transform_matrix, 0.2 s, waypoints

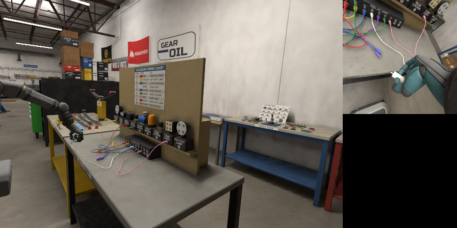R 481 35 1031, -9 20 -98, 68 -70 -21, 4, tips 15 27 91, 15 48 93, 6 38 53. Base. Camera 242 -1141 1383, 64 76 -15, 77 -64 4
matrix: 0.726 0.682 -0.085 0.481 0.683 -0.702 0.205 0.035 0.080 -0.207 -0.975 1.031; gripper: 0.004; thumb: 0.015 0.027 0.091; index: 0.015 0.048 0.093; middle: 0.006 0.038 0.053
base: 0.000 0.000 0.000

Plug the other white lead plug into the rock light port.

matrix: 0.841 0.541 0.030 0.494 0.511 -0.809 0.290 0.012 0.181 -0.229 -0.957 1.094; gripper: 0.000; thumb: 0.016 0.035 0.087; index: 0.017 0.040 0.088; middle: 0.006 0.037 0.053
